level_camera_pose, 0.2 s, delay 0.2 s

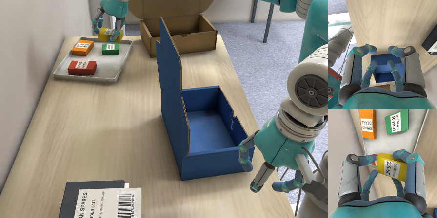R -185 453 989, -45 89 7, 53 33 -78, 51, tips 0 -27 121, 37 0 123, 0 37 123, -24 0 120. L 164 422 372, -13 98 17, -60 6 -79, 38, tips 0 26 123, 25 0 123, 0 -26 123, -26 0 123. Base. Camera 573, 0 61 79, 100 0 0
R454613497455589507553533422051t500500500i500500500m500500500r500500500 L541606343487598517440506421038t500500500i500500500m500500500r500500500 B500500500

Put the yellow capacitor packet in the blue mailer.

R470608489455589503560533427036i487500497m500486497 L541605343487598517440506421038
